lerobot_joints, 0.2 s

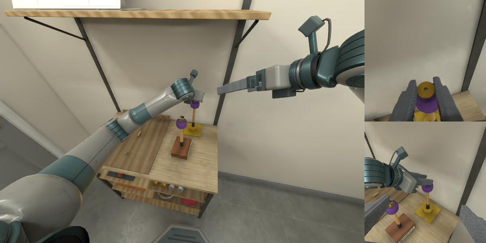R joints 82 48 -43 140 -106 89 62, 538 -139 1302, 67 45 -59, 47 -87 -14, 128. L joints 63 16 -56 106 -155 88 49, 753 -3 1120, 76 -21 -61, -27 -96 0, 30. Torso joints 781. Base. Camera 138 8 1511, 72 8 -69, 11 -99 0
{"right_j1.pos": 82.4, "right_j2.pos": 48.0, "right_j3.pos": -43.5, "right_j4.pos": 140.5, "right_j5.pos": -106.1, "right_j6.pos": 88.8, "right_j7.pos": 62.2, "right_grip.pos": 100, "left_j1.pos": 62.8, "left_j2.pos": 16.3, "left_j3.pos": -55.5, "left_j4.pos": 106.2, "left_j5.pos": -154.7, "left_j6.pos": 88.5, "left_j7.pos": 48.9, "left_grip.pos": 24, "t1.pos": 781.0, "forward.pos": 0.0, "left.pos": 0.0, "turn_left.pos": 0.0}

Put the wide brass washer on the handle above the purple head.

{"right_j1.pos": 82.4, "right_j2.pos": 48.0, "right_j3.pos": -43.5, "right_j4.pos": 140.5, "right_j5.pos": -106.1, "right_j6.pos": 88.7, "right_j7.pos": 62.2, "right_grip.pos": 100, "left_j1.pos": 62.3, "left_j2.pos": 16.4, "left_j3.pos": -55.7, "left_j4.pos": 106.2, "left_j5.pos": -155.1, "left_j6.pos": 88.0, "left_j7.pos": 48.9, "left_grip.pos": 0, "t1.pos": 781.0, "forward.pos": 0.0, "left.pos": -0.1, "turn_left.pos": 0.0}
